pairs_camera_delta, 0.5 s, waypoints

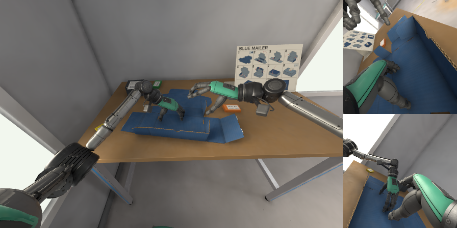R 114 -41 458, -55 45 71, -73 -67 -14, 88, tips 15 -5 124, 21 97 127, 4 98 125, -13 99 122, -28 99 105. L 1 26 594, 4 68 73, -100 9 -3, 94, tips 12 10 123, 20 -100 125, 3 -98 125, -13 -100 122, -28 -98 106. Base. Camera 419, -3 -76 -65

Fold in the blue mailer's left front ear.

R: position x=-1 y=+0 z=+5 rotation rx=-0.3 ry=+0.5 rz=-0.2 thumb thumb_x=+0 thumb_y=+0 thumb_z=+0 index index_x=+0 index_y=+2 index_z=-2 middle middle_x=+0 middle_y=+1 middle_z=+0 ring ring_x=+0 ring_y=+1 ring_z=+0 little little_x=+0 little_y=+1 little_z=+0 | L: position x=-21 y=-55 z=-45 rotation rx=-1.1 ry=+0.6 rz=-0.5 grip=-5 thumb thumb_x=+3 thumb_y=-5 thumb_z=+1 index index_x=+2 index_y=+1 index_z=+0 middle middle_x=+0 middle_y=-1 middle_z=+0 ring ring_x=+0 ring_y=+0 ring_z=+0 little little_x=+0 little_y=-2 little_z=+0 | base forward=+0 left=+0 turn_left=+0.0
